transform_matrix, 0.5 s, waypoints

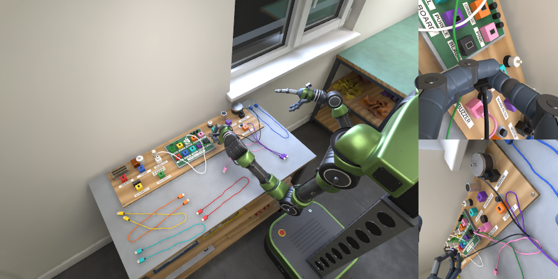R 562 -70 1024, 69 37 -62, -44 -46 -77, 126, tips 0 -75 145, 12 74 146, -12 74 146. L 633 339 952, 69 4 -72, 65 -46 60, 0, tips 0 7 144, 12 1 143, -12 -18 148. Base. Camera -48 812 1995, 51 -33 -79, -56 -83 -2
right matrix: 0.575 -0.439 0.690 0.562 -0.803 -0.464 0.374 -0.070 0.156 -0.769 -0.620 1.024; gripper: 0.126; thumb: 0.000 -0.075 0.145; index: 0.012 0.074 0.146; middle: -0.012 0.074 0.146
left matrix: 0.307 0.653 0.692 0.633 0.887 -0.460 0.041 0.339 0.345 0.601 -0.721 0.952; gripper: 0.000; thumb: 0.000 0.007 0.144; index: 0.012 0.001 0.143; middle: -0.012 -0.018 0.148
base: 0.000 0.000 0.000

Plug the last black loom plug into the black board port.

right middle: -0.012 0.074 0.147
left matrix: 0.461 0.782 0.420 0.665 0.884 -0.444 -0.143 0.347 0.075 0.438 -0.896 0.940; thumb: 0.000 -0.006 0.138; index: 0.012 0.006 0.139; middle: -0.012 0.008 0.136
